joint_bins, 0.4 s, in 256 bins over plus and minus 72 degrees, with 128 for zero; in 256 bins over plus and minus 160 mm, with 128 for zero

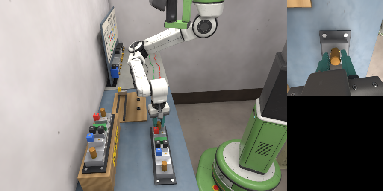R joints -7 69 -108 113 -117 83 -1, 451 324 932, 0 0 -100, -80 -60 0, 30. Torso joints 559. Base. Camera 212 954 1576, 37 -74 -56, -91 -42 -5

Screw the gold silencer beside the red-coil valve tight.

121 142 119 128 135 114 49 80 127 128 128 128
